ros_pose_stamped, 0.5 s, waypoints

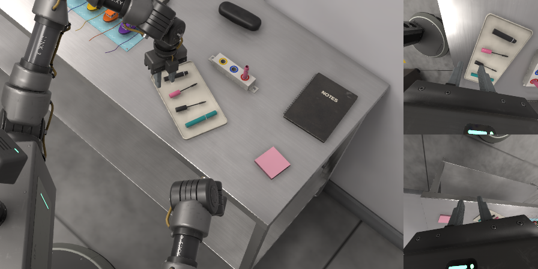R 504 83 999, -3 34 -94, -96 25 12, 30. L 433 478 981, -4 -11 -99, 88 46 -8, 34. Camera 408 -462 2326, 8 49 -87, 100 -7 5
right_pose: {position: {x: 0.5036, y: 0.0832, z: 0.9986}, orientation: {x: -0.595, y: 0.785, z: 0.143, w: 0.093}}
right_gripper: {position: 0.0303}
left_pose: {position: {x: 0.4335, y: 0.4784, z: 0.9809}, orientation: {x: 0.517, y: 0.854, z: -0.055, w: 0.010}}
left_gripper: {position: 0.0342}

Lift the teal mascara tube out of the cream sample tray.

right_pose: {position: {x: 0.5307, y: 0.1060, z: 1.0088}, orientation: {x: -0.109, y: 0.957, z: 0.269, w: 0.018}}
left_pose: {position: {x: 0.4762, y: 0.4544, z: 0.9604}, orientation: {x: 0.750, y: 0.656, z: -0.082, w: 0.018}}
